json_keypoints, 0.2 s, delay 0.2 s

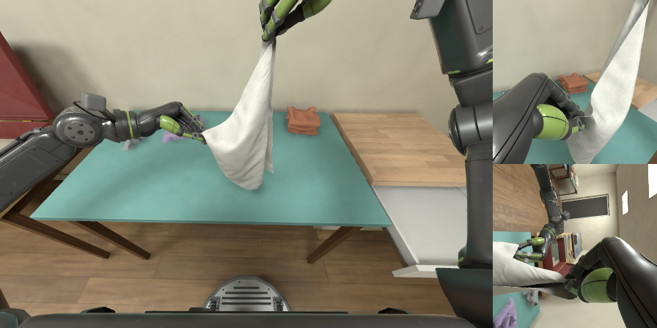R 470 -41 1312, 44 57 -69, -61 76 24, 0, tips 17 44 125, 20 54 126, 4 46 125, -12 47 122, -27 49 109. L 435 114 1112, -6 -79 -61, -90 30 -30, 0, tips 14 -39 126, 19 -52 126, 4 -49 125, -12 -47 121, -28 -49 109. Base. Head 0 48. Camera 102 1 1370, 67 0 -74, 0 -100 0
{"right": {"points": [417.2, -109.6, 1395.0, 475.8, -48.7, 1309.2, 463.6, -33.6, 1314.0], "thumb": [16.6, 43.5, 124.6], "index": [20.4, 53.5, 126.2], "middle": [4.1, 45.7, 124.9], "ring": [-12.3, 47.4, 122.0], "little": [-27.2, 49.2, 109.4]}, "left": {"points": [441.9, 208.1, 1185.5, 426.0, 116.5, 1109.0, 444.1, 110.5, 1115.1], "thumb": [13.9, -38.5, 125.8], "index": [19.1, -52.3, 126.1], "middle": [4.4, -48.9, 125.3], "ring": [-12.2, -47.0, 121.5], "little": [-27.6, -48.8, 109.4]}, "base": [0.0, 0.0, 0.000], "head": [0.002, 0.836]}

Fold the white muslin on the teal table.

{"right": {"points": [416.0, -114.9, 1391.1, 475.7, -69.2, 1297.1, 468.4, -51.6, 1303.1], "thumb": [17.4, 62.0, 116.7], "index": [19.8, 40.6, 121.0], "middle": [4.6, 42.0, 122.7], "ring": [-12.3, 47.7, 122.0], "little": [-27.3, 49.9, 109.3]}, "left": {"points": [437.2, 215.4, 1219.6, 434.7, 133.1, 1131.7, 452.2, 127.0, 1139.2], "thumb": [16.7, -62.1, 116.8], "index": [19.3, -38.6, 120.6], "middle": [4.7, -43.7, 123.0], "ring": [-12.2, -47.6, 121.6], "little": [-27.0, -48.9, 109.3]}, "base": [0.1, 0.0, 0.000], "head": [0.005, 0.835]}
